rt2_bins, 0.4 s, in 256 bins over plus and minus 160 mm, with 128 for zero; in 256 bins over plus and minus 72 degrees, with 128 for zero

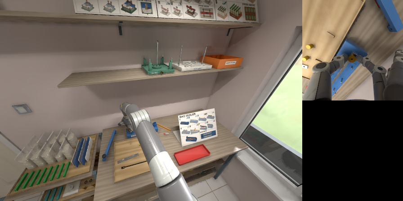R 778 138 88, 0 0 -100, 87 50 0, 20, tips 0 -25 175, 30 121 160, 0 18 177, -30 121 161. Base. Camera 26 131 885, 81 -25 -53, -29 -96 0

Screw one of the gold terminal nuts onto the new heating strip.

0 128 128 128 128 128 47 249 128 131 127 128 122 132 128 127 127 128 122 132 128 128 128
